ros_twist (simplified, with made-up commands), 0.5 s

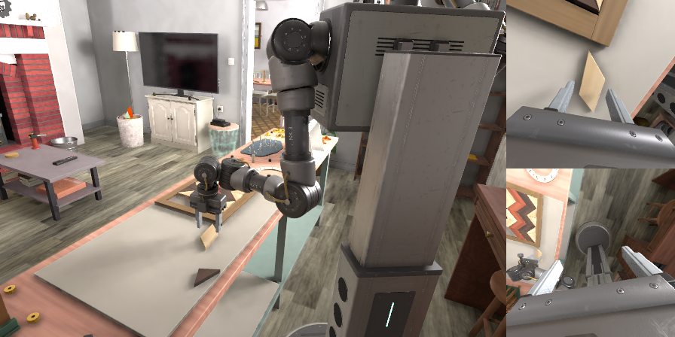R 315 -27 551, 0 0 -100, 0 -100 0, 110. L 167 470 56, 1 0 -100, -41 -91 0, 59. Base. Camera -700 415 621, 92 -9 -38, -9 -100 4

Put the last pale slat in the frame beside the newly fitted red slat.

right_twist: {linear: {x: 0.000, y: 0.000, z: 0.000}, angular: {x: 0.00, y: 0.00, z: 0.00}}
right_gripper: {position: 0.110}
left_twist: {linear: {x: -0.007, y: -0.002, z: -0.001}, angular: {x: 0.00, y: 0.00, z: -0.02}}
left_gripper: {position: 0.059}
cmd_vel: {linear: {x: 0.000, y: 0.000}, angular: {z: 0.000}}
